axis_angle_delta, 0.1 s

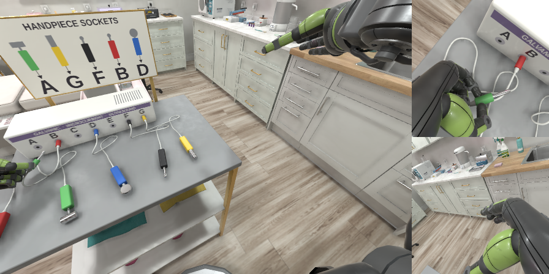R 443 -273 1217, 80 32 -50, 42 -90 9, 96, tips 15 -12 123, 21 106 124, 4 106 125, -13 107 122, -28 104 102. L 493 399 910, 33 -72 -61, -43 -69 59, 3, tips 18 -34 106, 18 -58 108, 6 -45 64, -10 -43 57, -22 -42 52. Base. Camera 101 -18 1307, 71 -17 -69, -23 -97 0

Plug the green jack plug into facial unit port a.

right position: 0.0 0.0 0.0
left position: 2.1 1.7 -1.0; rotation: -0.11 0.35 0.93 19.6; gripper: 0.0; thumb: 0.0 -0.6 -0.3; index: 0.1 0.6 -0.3; middle: 0.0 0.0 -0.1; ring: 0.0 -0.1 -0.1; little: 0.0 0.0 0.0
base: 0.0 0.0 0.0
